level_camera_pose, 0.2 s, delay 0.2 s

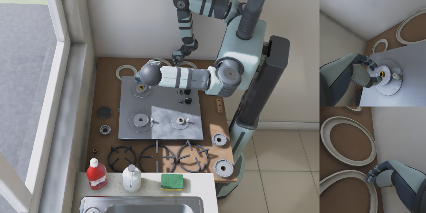R 195 1415 1322, 12 99 -12, -73 17 67, 0, tips 13 36 104, 19 45 105, 5 45 105, -8 34 50. L -8 1330 1090, -4 100 -1, 73 2 -68, 25, tips 12 -21 104, 20 -58 105, 6 -59 105, -8 -34 55. Base. Camera 1429, 5 81 58, 100 -6 0
R549854581512599488427517567000t500500500i500500500m500500500r500500500 L498833522496600499573502432025t500500500i500500500m500500500r500500500 B500500500

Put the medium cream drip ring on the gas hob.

R549848581512598488427517567000t507541468i495478487m498478485r500501498
